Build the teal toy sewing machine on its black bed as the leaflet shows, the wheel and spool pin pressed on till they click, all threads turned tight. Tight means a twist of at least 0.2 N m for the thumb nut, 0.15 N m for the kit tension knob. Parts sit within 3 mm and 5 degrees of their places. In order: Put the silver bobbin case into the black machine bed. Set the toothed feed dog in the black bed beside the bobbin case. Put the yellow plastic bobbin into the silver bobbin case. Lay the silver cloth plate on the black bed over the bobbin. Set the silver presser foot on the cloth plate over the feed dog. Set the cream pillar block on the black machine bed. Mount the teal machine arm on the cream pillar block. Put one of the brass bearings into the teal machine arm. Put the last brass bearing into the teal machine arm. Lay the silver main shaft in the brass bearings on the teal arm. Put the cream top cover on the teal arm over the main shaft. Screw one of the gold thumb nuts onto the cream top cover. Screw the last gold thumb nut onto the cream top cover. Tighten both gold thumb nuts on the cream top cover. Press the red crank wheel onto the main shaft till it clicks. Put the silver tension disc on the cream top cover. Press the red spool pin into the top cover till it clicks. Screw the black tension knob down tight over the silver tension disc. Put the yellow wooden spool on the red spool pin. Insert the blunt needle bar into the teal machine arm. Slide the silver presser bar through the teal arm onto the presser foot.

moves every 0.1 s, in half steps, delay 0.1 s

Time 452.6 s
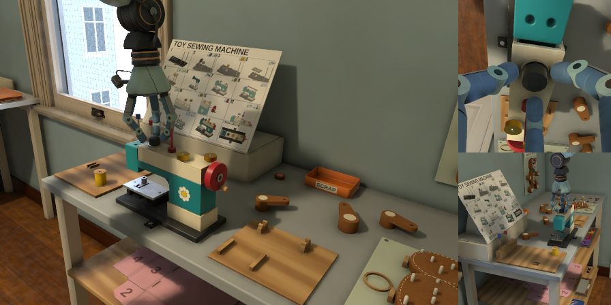C522 R461565436508599493572499570035t500474647i522513647m478513646e401450397

R500502500490390506500
R500506500490392506500
R500506500489390509500
R500506500491400508500
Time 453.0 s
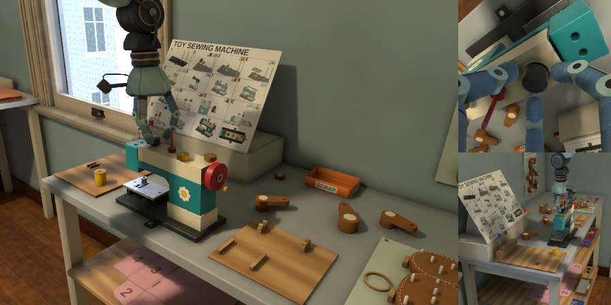C522 R461566436509599493498507600035t500474647i522513647m478513646e402451397

R500504500494434505500
hold
hold
R500500500500500500500
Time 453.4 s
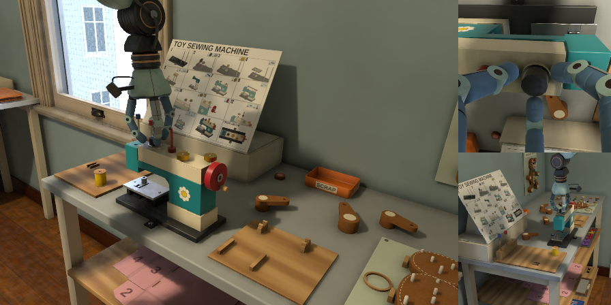C522 R461566436508599493460510591035t500474647i522513647m478513646e402451398

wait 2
Rt500505500i496498500m504498500
hold
Rt500505500i496497500m504498500
Rt500505500i496497500m504498500
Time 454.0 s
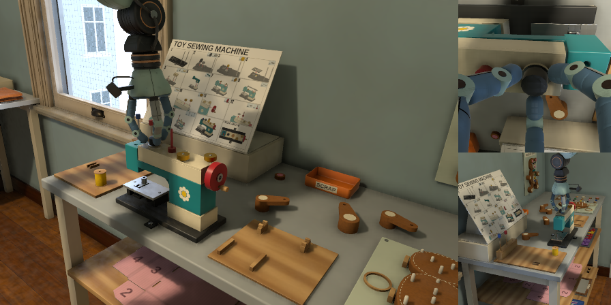C522 R461566436508599493460510591026t500480647i518511647m482511646e402451398

Rt500504500i496497500m504498500
Rt500502499i497499499m503498499
Rt500509495i488493493m512493493
Rt500517490i479488486m521488486
Rt500520489i476486484m524486484
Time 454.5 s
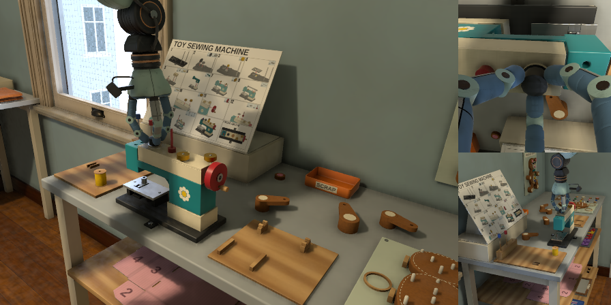C522 R461566436508599493460510591021t500482646i516509646m484509646e402451398

hold
R498498501
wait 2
R500498500502506499500
R500498500502518499500
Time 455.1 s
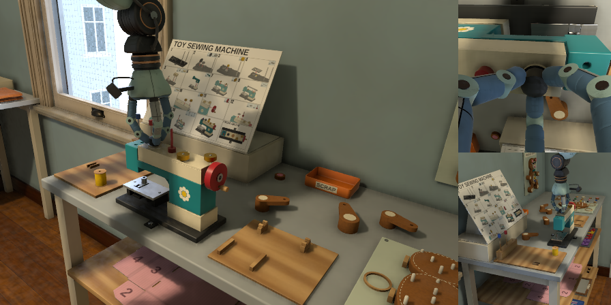C522 R461567436508599493461510591019t500482645i515508645m485509645e402451398

R498498501505554496500
R498500501508592494500
R500498500509610492500
R500498500511614491500
